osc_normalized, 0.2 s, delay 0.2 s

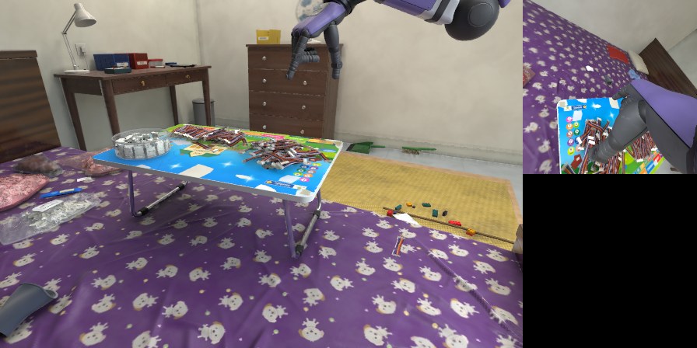R 490 -149 436, 0 0 -100, 100 0 0, 65, tips 15 -10 122, 16 103 119, 6 36 87, -9 31 78, -19 32 71. Base. Camera 851 405 494, -37 -84 -40, -91 41 -1

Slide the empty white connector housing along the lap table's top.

[0.000, 0.000, 0.000, 0.000, 0.000, 0.000, -0.39, 0.000, 0.000, 0.000, 0.000, 0.000, 0.000, 0.000, 0.000, 0.000, 0.000, 0.000, 0.000, 0.000, 0.000, 0.000, 0.274, 0.283, -0.197]
